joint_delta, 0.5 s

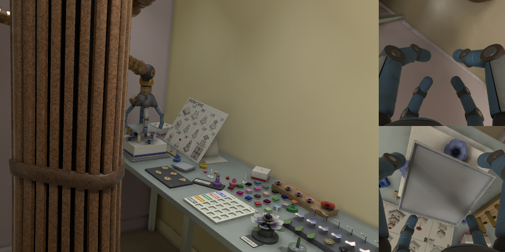R joints -65 57 107 77 -59 -69 -46, 638 -40 155, 0 0 -100, 92 39 0, 161, tips 0 -91 179, 90 0 179, 0 90 179, -90 0 179. L joints 88 73 -117 123 60 -78 82, 456 424 322, 0 0 -100, -77 -64 0, 60, tips 0 40 179, 40 0 179, 0 -40 179, -39 0 179. Torso joints 706. Base. Camera -1315 -587 709, 96 15 -25, 18 -98 10

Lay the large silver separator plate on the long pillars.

R488510495532499479489473t500513500i488500500m500487500r514500500 L500500500500500500500501t500500500i500500500m500499500r499500500 B500500500
